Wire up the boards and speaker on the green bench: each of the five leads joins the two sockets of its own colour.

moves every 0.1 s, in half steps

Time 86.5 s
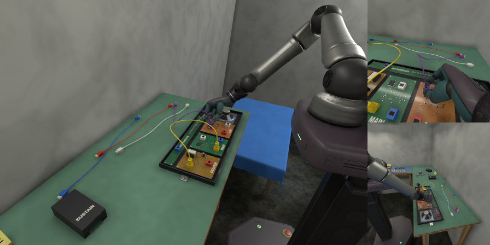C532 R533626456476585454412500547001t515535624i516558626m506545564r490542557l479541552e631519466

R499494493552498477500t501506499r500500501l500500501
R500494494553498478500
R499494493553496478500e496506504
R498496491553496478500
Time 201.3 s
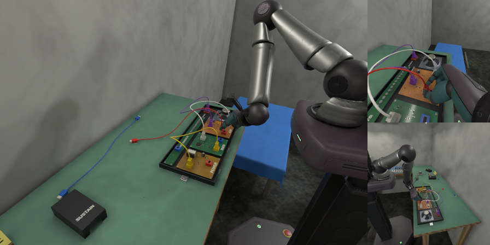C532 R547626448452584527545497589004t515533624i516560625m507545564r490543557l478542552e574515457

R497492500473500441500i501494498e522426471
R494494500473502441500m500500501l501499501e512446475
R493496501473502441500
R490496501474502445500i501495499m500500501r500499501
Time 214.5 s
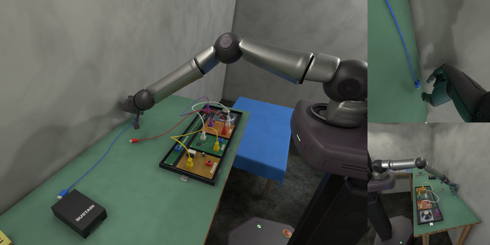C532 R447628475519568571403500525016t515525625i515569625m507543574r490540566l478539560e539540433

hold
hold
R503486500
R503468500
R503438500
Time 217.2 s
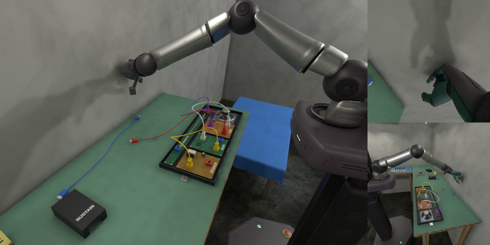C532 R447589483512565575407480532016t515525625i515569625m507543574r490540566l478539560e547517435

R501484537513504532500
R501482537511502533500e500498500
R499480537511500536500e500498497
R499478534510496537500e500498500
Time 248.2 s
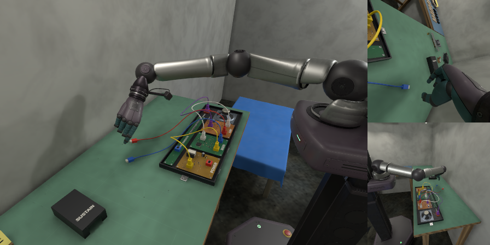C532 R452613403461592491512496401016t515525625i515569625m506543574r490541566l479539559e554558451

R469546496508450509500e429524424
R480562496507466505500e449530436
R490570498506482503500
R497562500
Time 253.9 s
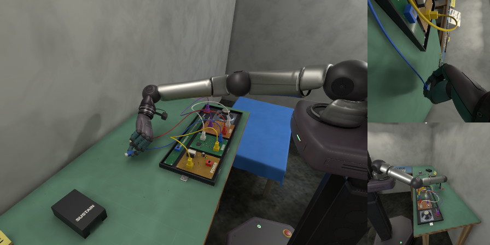C532 R456628403439569461554500416002t514535624i517560626m506544567r490541559l479540553e557576448

Rt504517494m500500497r500501498l500501498
hold
Rm500501498r499501499l500501499
R501496499t504516495i501483494r499501499
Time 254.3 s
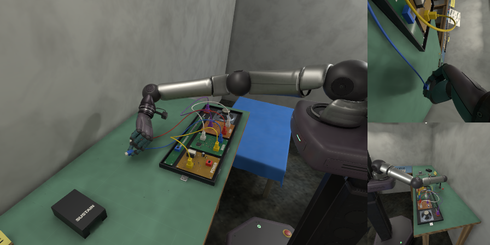C532 R456627403439569461554500416002t515535624i517560626m506544563r490542557l478541551e557576449

R507482499503504494500t504514496i501485495
R514462501508510488500t503512497i500487496r500501499e508476517
R528430504514518474500t502511497i501488496e519446532
R539406507517528462500i501489497e517420539
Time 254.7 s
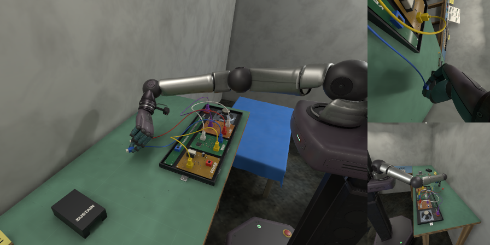C532 R458622404442574466549499413003t517534625i515560626m506545563r490543556l478542551e559572451

R548398508519534453500t501510497
R549404509518538446500
R548412508515538443500i502490496
R545418507512540442500t500509497
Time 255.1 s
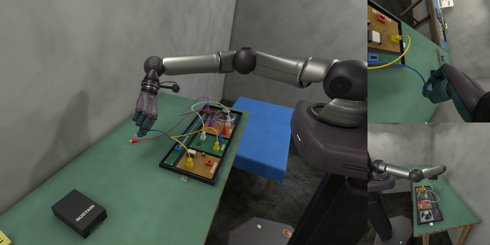C532 R466608406459590484532498405003t517534625i515560626m506545563r490543556l478542551e561554457

R545420507512540442500i501490497
R546424509512540442500e491424490
R548434510509538442500
R550450513505540441500
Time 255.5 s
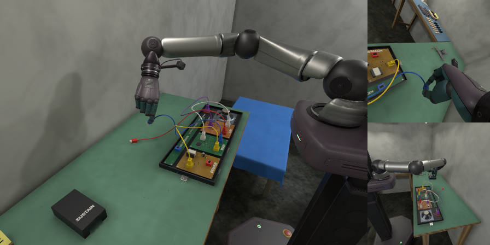C532 R476593408494600498505498400003t516534624i515560626m506545563r490543556l478542551e560540456

R552474518498540439500
R556494519491540440500
R560508521488540440500
R561514522487540441500e515526516
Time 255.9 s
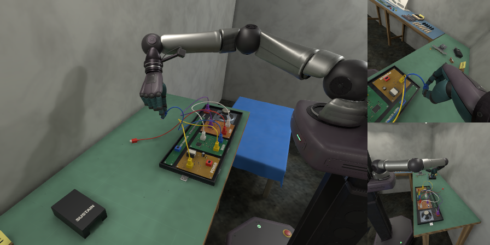C532 R486591411528596492480498402003t516534624i515560626m506545563r490543556l478542551e561537456

R561516522485538443500
R559522519484538444500
R552536518488532451500
R542552513492526461500
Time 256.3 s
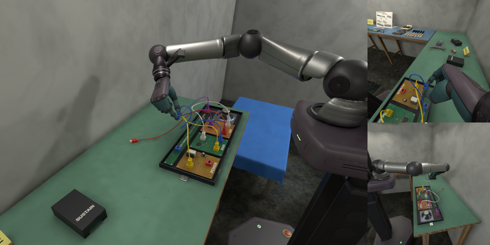C532 R496593414552582477460499408003t516534624i515560626m506545563r490543556l478542551e565542460

R527580508494516476500
R513600502
R506612500e490570493
R503610497
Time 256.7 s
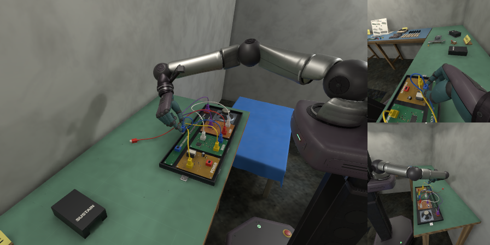C532 R501610415561573468452502412003t516534624i515560626m506545563r490543556l478542551e565551460

R501588499
R501562499
R503532500
hold
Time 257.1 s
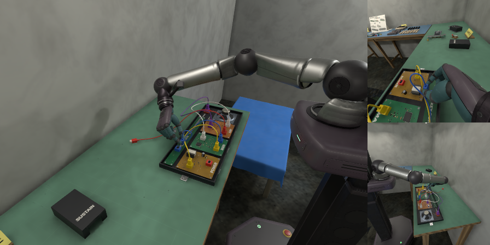C532 R501622415561573468452502412003t516534624i515560626m506545563r490543556l478542551e564558458

R501502499
hold
hold
hold
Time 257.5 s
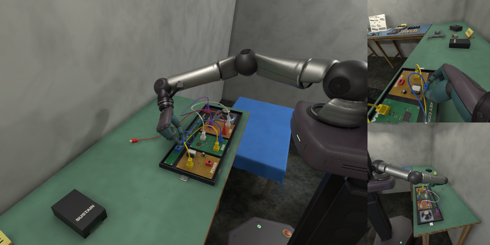C532 R501623415561573469452502412003t516534624i515560626m506545563r490543556l478542551e564559458

hold
hold
hold
R501502499492492500500t500508498i502491497
R501506499484484501500
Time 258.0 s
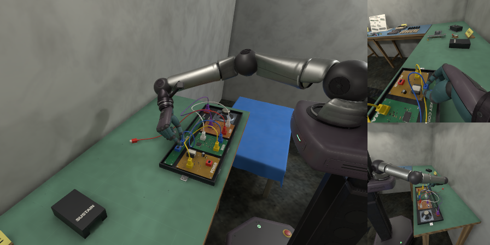C532 R501623415561573468453501412003t516534624i515560626m506545563r490543556l478542551e563559458

R500518497484484501500m500500501r500500501l500500501
R501524499493490504500t500508498i501493498
R504518499506498519500m500500502
R506504500517502539500
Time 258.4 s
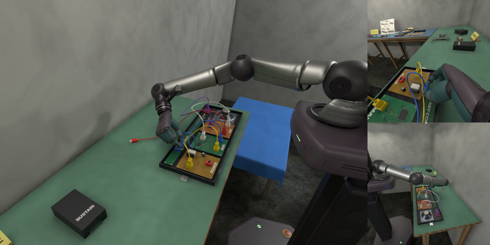C532 R500626415561573469459495409004t515534625i516560626m507545564r490543557l478542552e561563456

R507494499523504552500t501507498r500499501l501499501e573462553
R507492499526506555500t500507498
R506492497527506556500m500500501
R507494496527508556500
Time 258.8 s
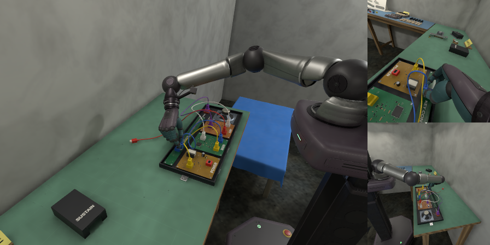C532 R500627415538590478458496409004t515534625i516560626m507545565r490542558l479541552e574556465

R509494495529506558500e585466536
R512494495528506553500
R507488496517504536500
R503484497506502516500
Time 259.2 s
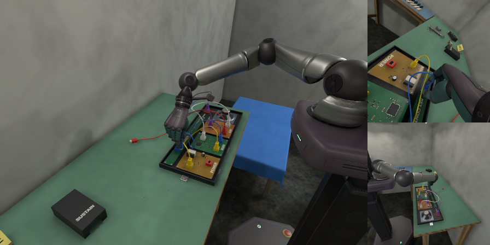C532 R500626415506600494456497410003t515534624i516560626m507545565r490542558l479541552e588550470

R491486502497500497500
R486488505493500490500
R483494508493500490500
R486498505496500493500
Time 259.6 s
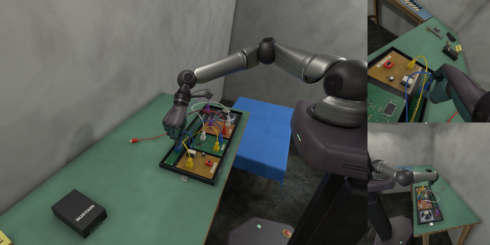C532 R499624416506600493456496410004t515534624i516560626m507545565r490542558l479541552e586550469

R490500504
hold
hold
hold
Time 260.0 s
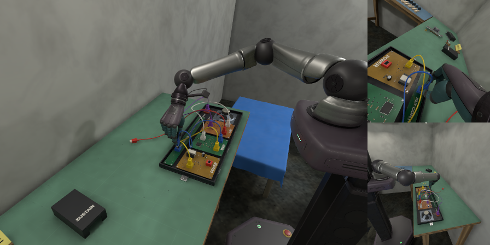C532 R497624417508599492456496410004t515534624i516560626m507545565r490542558l479541552e584550469

R501500499496504493500
R501500499495508486500
R501502499492512480500
R500502500492512480500
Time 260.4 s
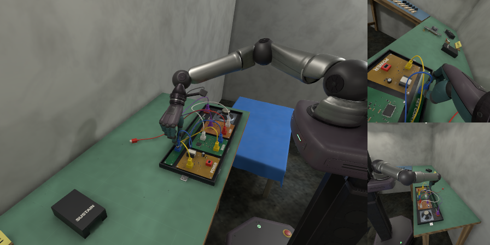C532 R497624416515598488452497412004t515534624i516560626m507545565r490542558l479541552e582550468

R500504500495508486500
R501506499
R503508497
R502506496
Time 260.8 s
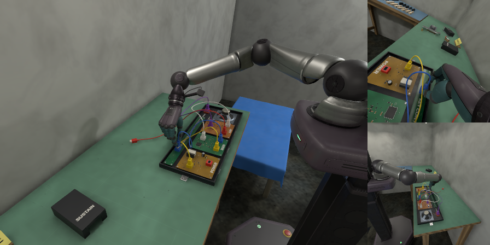C532 R497625416520597485449498414003t515534624i516560626m507545565r490542558l479541552e580550467

R501504499
R501504501
hold
R503504500
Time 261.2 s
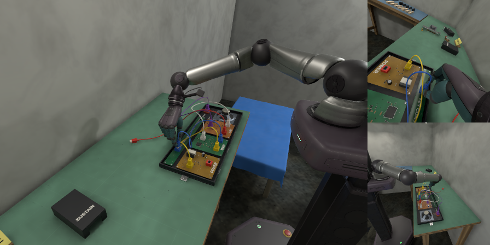C532 R497626416520597485449498414003t515534624i516561626m507545565r490542558l479541552e580551467

hold
hold
R504506499500502500500t502515495i502484494m500500501r500500501l500500501
R504512499500504500500t503527489i504473488
R506514497500502500500t505536482i507464481m500500499r500501500
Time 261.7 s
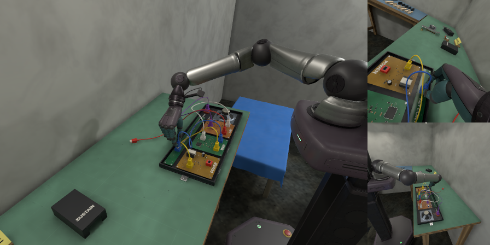C532 R497626416520597485448497415002t515535624i517560625m507544566r490542559l478541553e580551467

R504516496499492501500t505536482m500500498r500501498l500501499
R506516495500488500500i506464480l500501498
R506516495504494499500m500500498r500500498
R507512496506506497500
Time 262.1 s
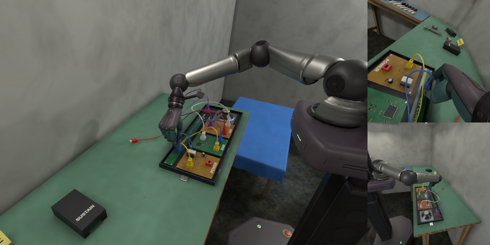C532 R497628416521597486451498413001t514536624i516560625m507545564r490543557l478542552e579552467

R507512499501518499500
R508516500500526500500
R510518502501530499500
R508518503501526499500
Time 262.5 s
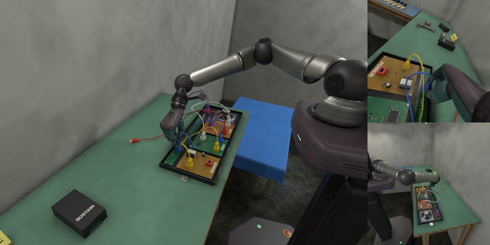C532 R498628416519597484439499421001t512536623i516560625m507545563r490542556l478542551e582550468

R507518502496516501500
R506518500496502501500
R504520499499486501500
R504520496503480500500
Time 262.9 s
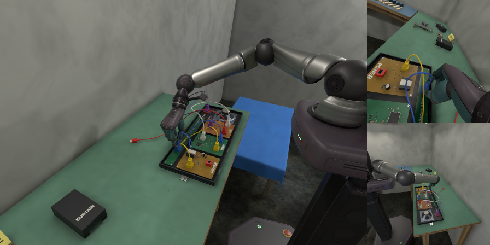C532 R498628416518597482438496421001t512537623i517560625m507545563r490542556l478542551e584550469

hold
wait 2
R506518497
hold
R501500499500500500500
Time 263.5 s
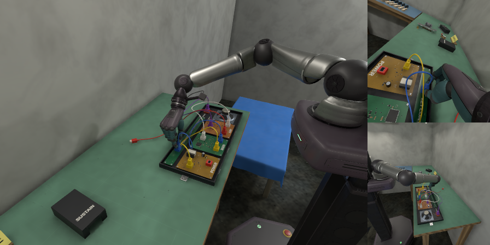C532 R498628416518597483442497419001t512536623i517560625m507545563r490542556l478542551e582551468

R503502497501500499500
R506504497
R506500497501498499500
R506496497
